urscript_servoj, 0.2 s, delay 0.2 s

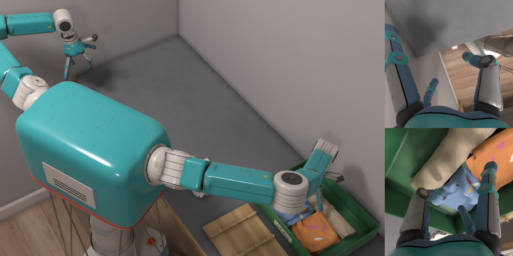R joints 42 92 -59 83 -77 75 26, 372 -593 67, -11 7 -99, -89 44 13, 42, tips 0 -20 123, 81 0 120, 0 36 123, -73 0 123. L joints 62 96 -59 120 -78 74 -48, 386 389 182, 8 -13 -99, 4 -99 13, 69, tips 0 41 123, 97 0 108, 0 -42 123, -96 0 109. Torso joints 400. Base. Camera -641 -709 1484, 57 32 -76, 51 -86 2
servoj([0.7280, 1.6029, -1.0370, 1.4472, -1.3523, 1.3164, 0.4563]) # right
rq_move(169) # right
set_thumb([0.000, -0.020, 0.123]) # right
set_index([0.081, 0.000, 0.120]) # right
set_middle([0.000, 0.036, 0.123]) # right
set_ring([-0.073, 0.000, 0.123]) # right
servoj([1.0741, 1.6777, -1.0290, 2.0939, -1.3686, 1.2995, -0.8428]) # left
rq_move(114) # left
set_thumb([0.000, 0.041, 0.123]) # left
set_index([0.097, 0.000, 0.108]) # left
set_middle([0.000, -0.042, 0.123]) # left
set_ring([-0.096, 0.000, 0.109]) # left
set_torso([0.400])
set_base([0.000, 0.000, 0.0000])

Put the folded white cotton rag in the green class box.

servoj([0.7395, 1.6995, -1.0022, 1.5551, -1.3363, 1.3142, 0.4744]) # right
rq_move(170) # right
set_thumb([0.000, -0.019, 0.123]) # right
set_index([0.085, 0.000, 0.117]) # right
set_thumb([0.000, 0.042, 0.123]) # left
set_ring([-0.097, 0.000, 0.108]) # left
set_base([0.000, 0.000, 0.0004])
